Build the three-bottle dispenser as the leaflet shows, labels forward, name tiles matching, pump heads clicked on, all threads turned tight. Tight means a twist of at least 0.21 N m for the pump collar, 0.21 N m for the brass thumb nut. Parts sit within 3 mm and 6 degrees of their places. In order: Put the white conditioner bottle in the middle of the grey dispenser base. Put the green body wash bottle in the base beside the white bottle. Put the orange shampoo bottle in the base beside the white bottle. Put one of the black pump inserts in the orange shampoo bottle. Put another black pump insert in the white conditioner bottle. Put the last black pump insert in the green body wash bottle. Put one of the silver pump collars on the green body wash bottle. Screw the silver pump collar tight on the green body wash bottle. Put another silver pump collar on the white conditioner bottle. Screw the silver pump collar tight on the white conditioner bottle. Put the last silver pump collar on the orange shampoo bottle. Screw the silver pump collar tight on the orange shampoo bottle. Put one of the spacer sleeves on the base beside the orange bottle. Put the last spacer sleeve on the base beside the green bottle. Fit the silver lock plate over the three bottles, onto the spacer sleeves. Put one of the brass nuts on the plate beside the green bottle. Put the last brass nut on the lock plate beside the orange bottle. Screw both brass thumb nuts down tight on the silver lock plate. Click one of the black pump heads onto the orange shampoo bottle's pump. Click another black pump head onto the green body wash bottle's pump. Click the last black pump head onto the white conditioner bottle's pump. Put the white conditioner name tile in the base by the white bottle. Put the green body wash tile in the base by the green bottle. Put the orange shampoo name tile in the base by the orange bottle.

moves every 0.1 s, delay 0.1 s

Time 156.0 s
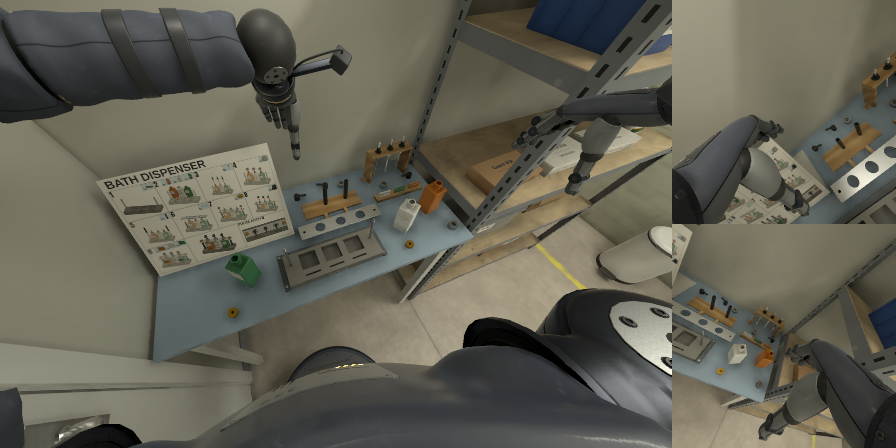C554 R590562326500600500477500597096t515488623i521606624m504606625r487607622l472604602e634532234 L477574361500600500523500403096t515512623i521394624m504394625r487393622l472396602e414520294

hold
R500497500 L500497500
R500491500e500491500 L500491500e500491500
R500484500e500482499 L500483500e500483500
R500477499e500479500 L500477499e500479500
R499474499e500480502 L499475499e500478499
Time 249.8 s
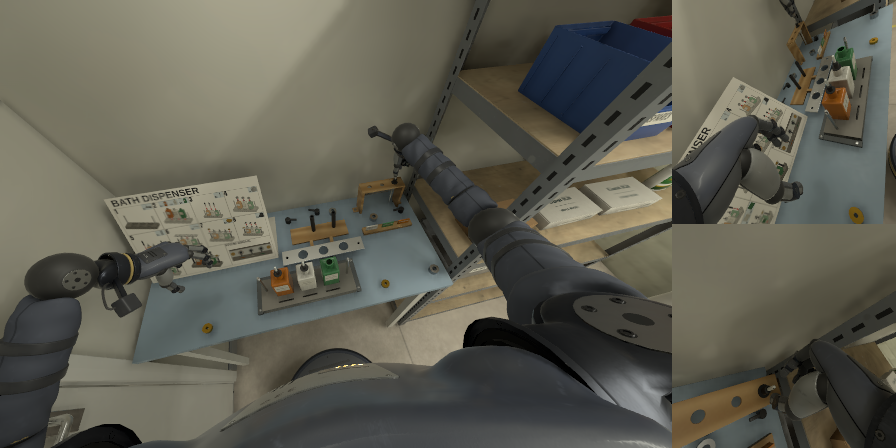C554 R558637406500600500552500586015t515526625i515568626m506543574r490540566l479539560e583595313 L414630304500600500448500415062t515492625i524415625m506415625r490460566l479461560e390609211

hold
R499500500500500500500
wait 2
R499499500
Re502497501
hold
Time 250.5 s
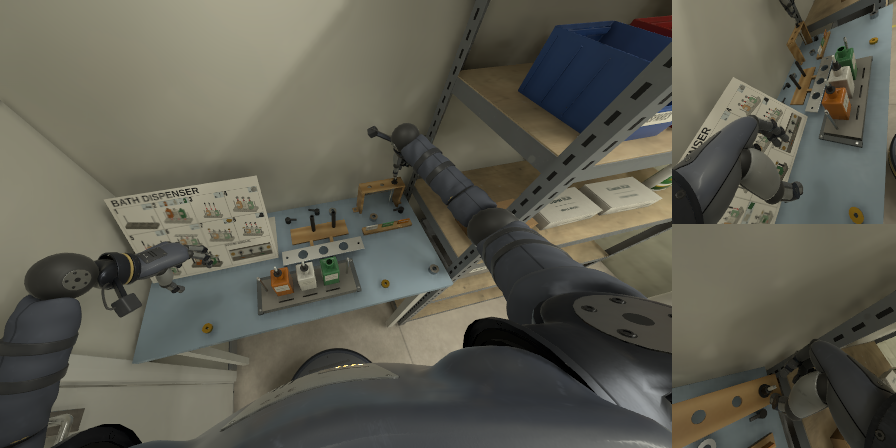C554 R557637406500600500552500585015t515526625i515568626m506543574r490540566l479539560e582595313 L414630304500600500448500415062t515492625i524415625m506415625r490460566l479461560e390609211

hold
hold
R501507499
R502515499
R501520499
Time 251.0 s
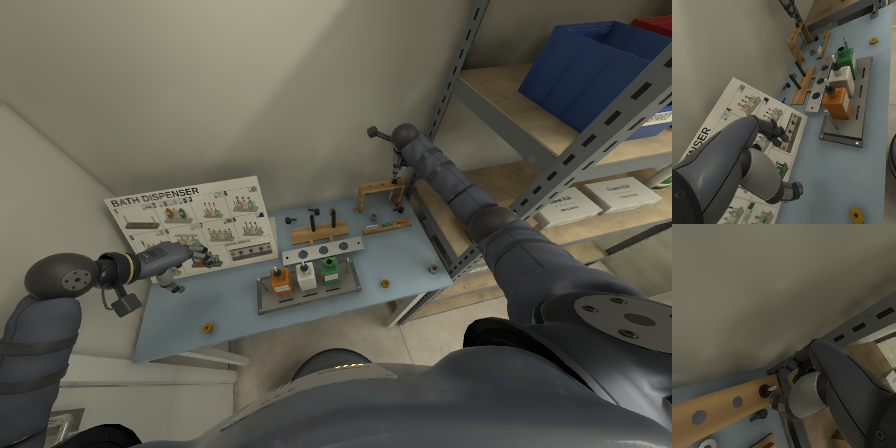C554 R558638406500600500552500585015t515526625i515568626m506543574r490540566l479539560e583595313 L414630304500600500448500415062t515492625i524415625m506415625r490460566l479461560e390609211

R500520500
R500517500
R501512500
R500506499
R500502499
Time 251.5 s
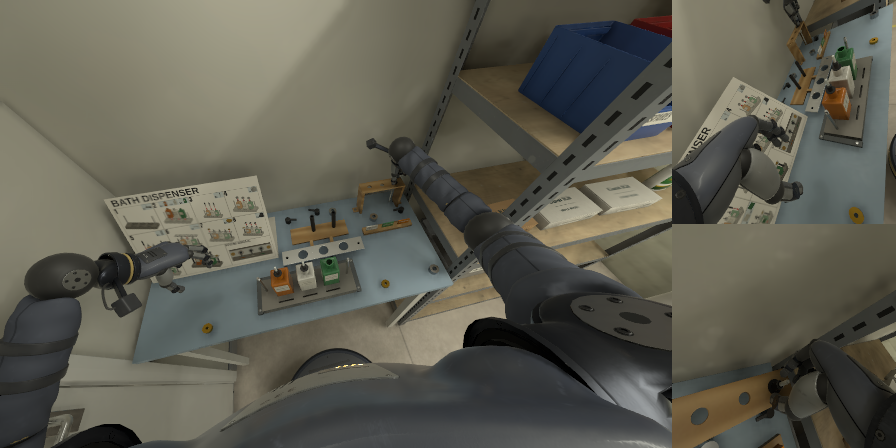C554 R558647406500600500552500585015t515526625i515568626m506543574r490540566l479539560e581598312 L414630304500600500448500415062t515492625i524415625m506415625r490460566l479461560e390609211

hold
Rt500505500i500495500
Rt500506500i500494500
hold
Rt500505500i501494500
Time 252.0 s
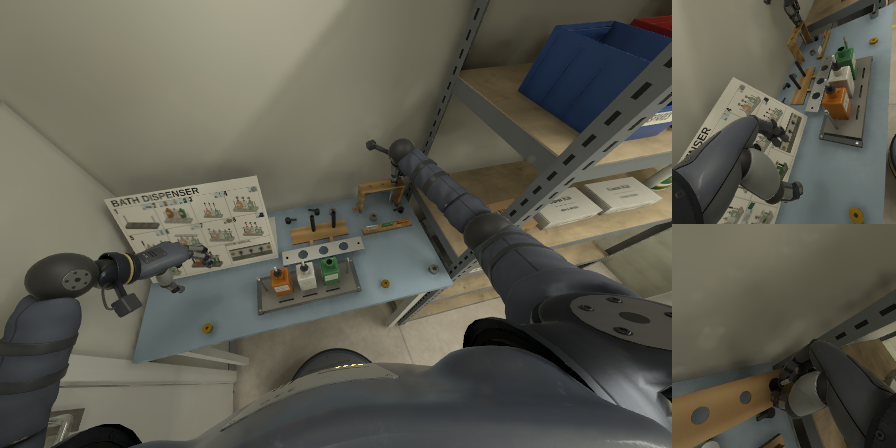C554 R558648406500600500552500585008t515530625i515564626m506543574r490540566l479539560e581598312 L414630304500600500448500415062t515492625i524415625m506415625r490460566l479461560e390609211

Rt500505500i501494500
Ri501494500
Rt499501500i500497500
Rt500505498i501494498l500500499
Rt501510496i502489496m500500497r500500497l500500497
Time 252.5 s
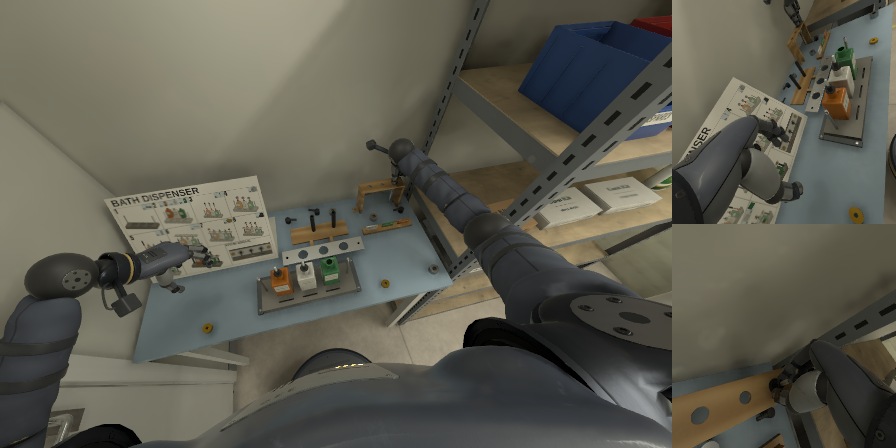C554 R558648406500600500552500585003t515533625i516559626m506543574r490540566l479539560e581598312 L414630304500600500448500415062t515492625i524415625m506415625r490460566l479461560e390609211

Rt501514495i502487495l501500497
Rm500500497r500500497
R500500500m500500497r500500497l501501498
Rt502513496m500500497l501500498
Rm500500497r500500497l500500498
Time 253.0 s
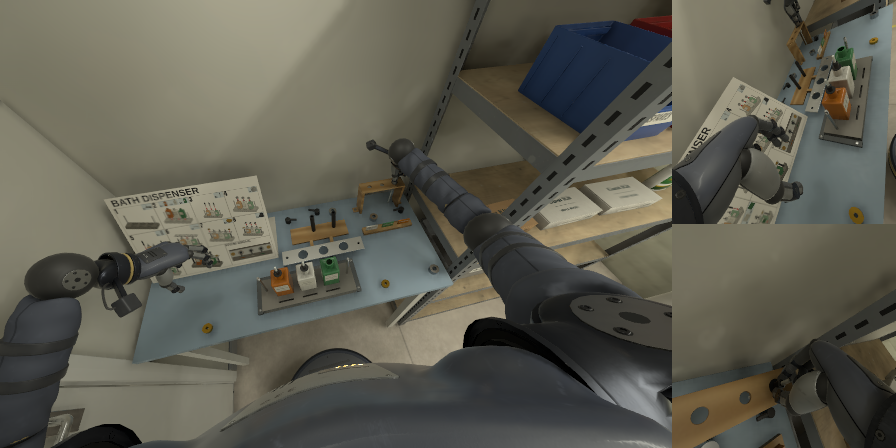C554 R558648406500600500552500585001t515534624i516557626m506544570r490540562l479540556e581598312 L414630304500600500448500415062t515492625i524415625m506415625r490460566l479461560e390609211

Rm500500497r500500497l500500498
hold
Rm500500497r500501497l500501498
hold
R501500500m500500497l500501498
hold
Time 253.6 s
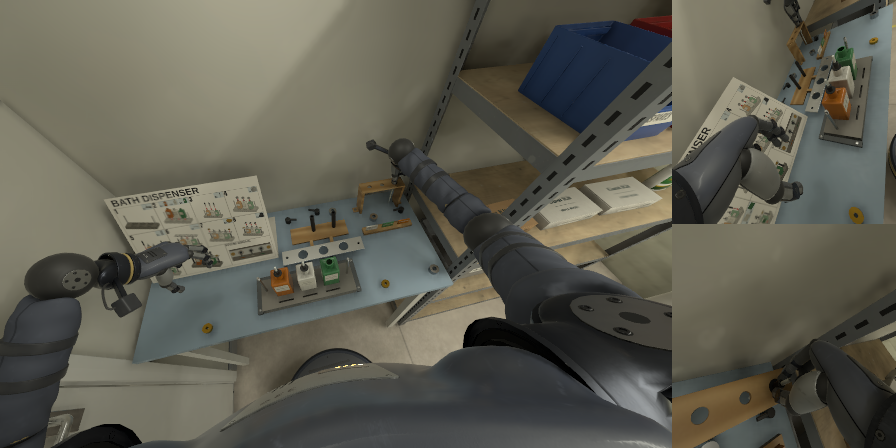C554 R558648406500600500552500585001t515534624i516557626m507544565r490541557l479541552e581598312 L414630304500600500448500415062t515492625i524415625m506415625r490460566l479461560e390609211

Rm500501498r499501499l500501499
R500500500
hold
Rr500502499
Re493508497
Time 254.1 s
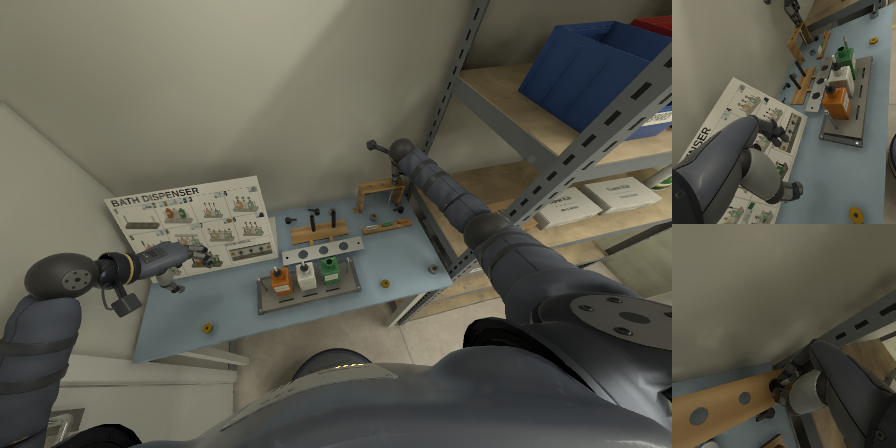C554 R558648406500600500552500585002t515534624i516557626m507545563r490542556l478542551e581598312 L414630304500600500448500415062t515492625i524415625m506415625r490460566l479461560e390609211

Re487514494
Re485514494
Re485512494
Re486510495
hold
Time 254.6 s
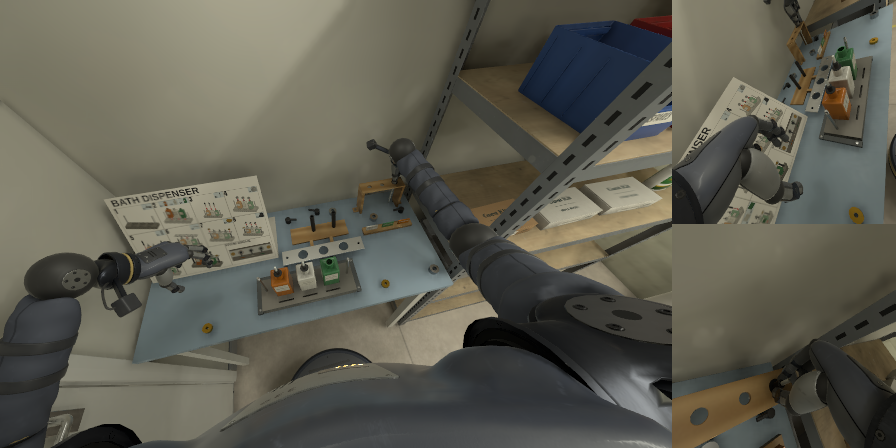C554 R558648406500600500552500585002t515534624i516557626m507545563r490543556l478542551e575604309 L414630304500600500448500415062t515492625i524415625m506415625r490460566l479461560e390609211

hold
hold
R500485500
R500468500
R500456500
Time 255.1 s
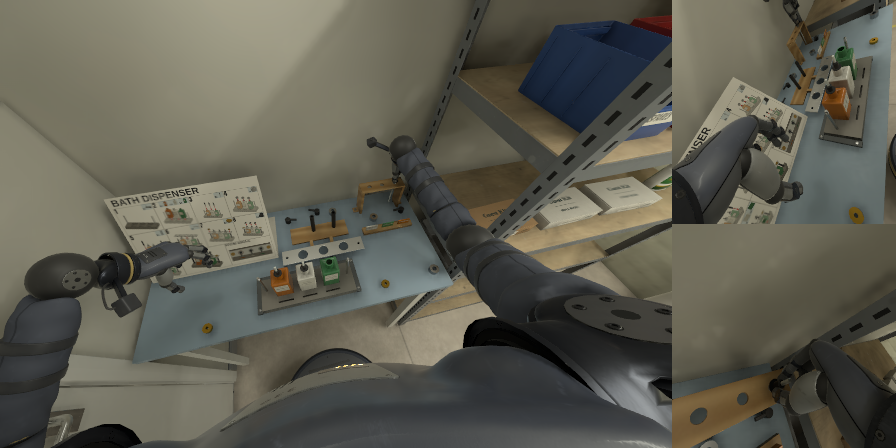C554 R558644406500600500552500585002t515534624i516557626m507545563r490543556l478542551e573604309 L414630304500600500448500415062t515492625i524415625m506415625r490460566l479461560e390609211

R500451500
R500448500
R498449497500497500500
R489460484500488500500
R478473470499479500500
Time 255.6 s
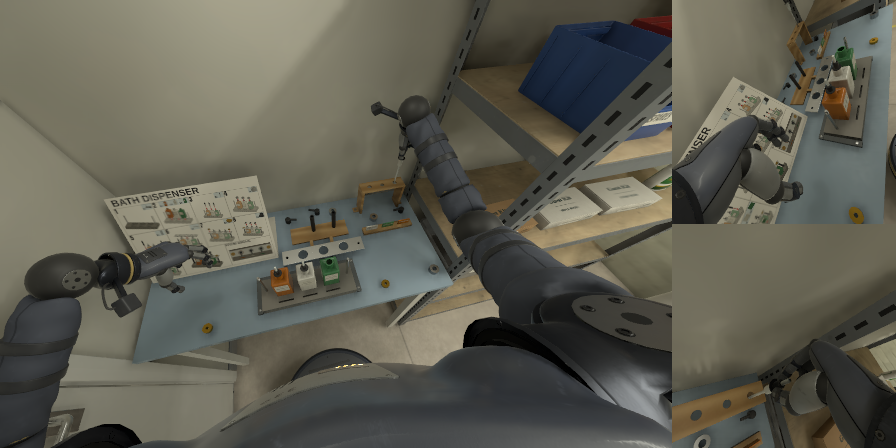C554 R557617405500600501549499587002t515534624i516557626m507545563r490543556l478542551e576598314 L414630304500600500448500415062t515492625i524415625m506415625r490460566l479461560e390609211

R472485461499474500500
R470493457500473500500
R468498455500473500500
R468499456499474500500
R467500457499474501500
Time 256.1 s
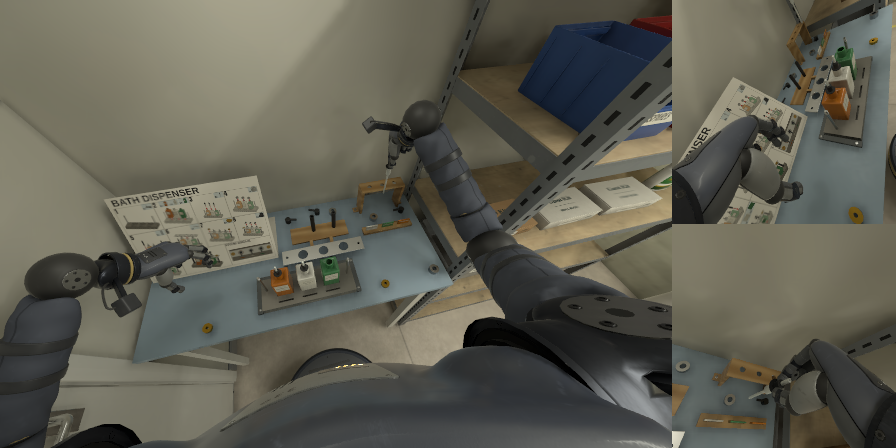C554 R541611383501600501502499600002t515534624i516557626m507545563r490543556l478542551e583604306 L414630304500600500448500415062t515492625i524415625m506415625r490460566l479461560e390609211

R467500456499473501500
R468499456499473500500
R468499456499473500500
R468499456499474501500t503514496
R467499456499474501500
